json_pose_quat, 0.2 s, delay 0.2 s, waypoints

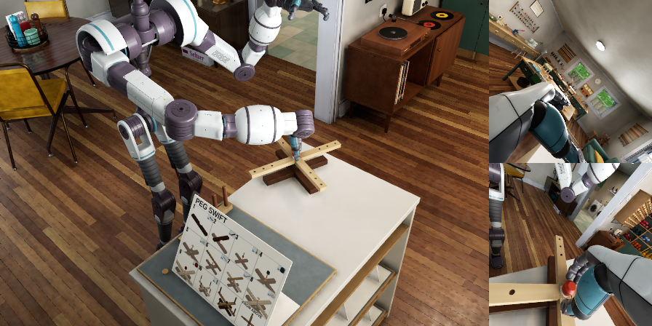R 695 189 116, 2 0 -100, -62 78 -1, 44, tips 21 26 153, 34 90 155, 9 90 155. L 519 488 562, 68 -72 -12, -73 -68 -2, 119, tips 21 13 152, 30 -130 154, 6 -130 154. Base. Camera 1613 -1044 1329, -54 55 -64, 74 67 -6
{"right": {"position": [0.695, 0.189, 0.116], "rotation": [0.012, -0.329, 0.944, -0.003], "gripper": 0.044, "thumb": [0.021, 0.026, 0.153], "index": [0.034, 0.090, 0.155], "middle": [0.009, 0.090, 0.155]}, "left": {"position": [0.519, 0.488, 0.562], "rotation": [0.255, 0.684, -0.305, 0.612], "gripper": 0.119, "thumb": [0.021, 0.013, 0.152], "index": [0.030, -0.130, 0.154], "middle": [0.006, -0.130, 0.154]}, "base": [0.000, 0.000, 0.000]}

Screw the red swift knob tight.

{"right": {"position": [0.694, 0.192, 0.117], "rotation": [0.004, -0.535, 0.845, -0.010], "index": [0.033, 0.090, 0.155]}, "left": {"rotation": [0.255, 0.684, -0.306, 0.611]}}
